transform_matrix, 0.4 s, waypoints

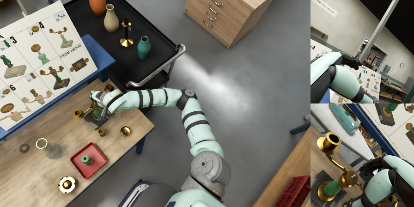R 543 -239 1068, 5 -1 -100, 99 -10 5, 66, tips 13 0 105, 20 79 106, 5 79 105. L 433 229 1434, -3 -100 -6, -96 4 -27, 81, tips 13 10 103, 18 -89 104, 3 -89 105. Base. Camera 188 -22 1952, 17 -39 -91, -80 -59 11
right matrix: 0.104 0.994 0.046 0.543 0.995 -0.104 -0.010 -0.239 -0.005 0.047 -0.999 1.068; gripper: 0.066; thumb: 0.013 0.000 0.105; index: 0.020 0.079 0.106; middle: 0.005 0.079 0.105
left matrix: -0.272 -0.962 -0.027 0.433 -0.053 0.042 -0.998 0.229 0.961 -0.270 -0.062 1.434; gripper: 0.081; thumb: 0.013 0.010 0.103; index: 0.018 -0.089 0.104; middle: 0.003 -0.089 0.105
base: 0.000 0.000 0.000

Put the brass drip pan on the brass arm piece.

right matrix: 0.215 0.976 0.030 0.430 0.971 -0.217 0.103 -0.261 0.107 0.007 -0.994 0.959; gripper: 0.067; middle: 0.005 0.079 0.106
left matrix: -0.272 -0.962 -0.026 0.432 -0.054 0.042 -0.998 0.228 0.961 -0.270 -0.063 1.434
